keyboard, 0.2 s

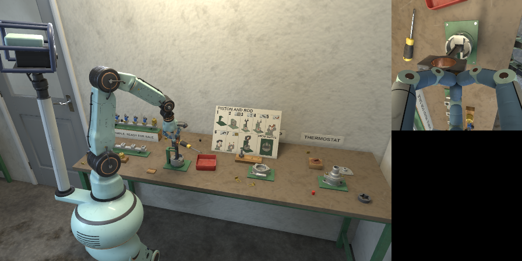R -154 791 1331, 8 97 21, -74 20 -64, 3, tips 0 -9 132, 9 3 131, -8 3 132. Base. Camera 996, -2 49 87, 100 3 0

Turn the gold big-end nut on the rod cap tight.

> e1 x3
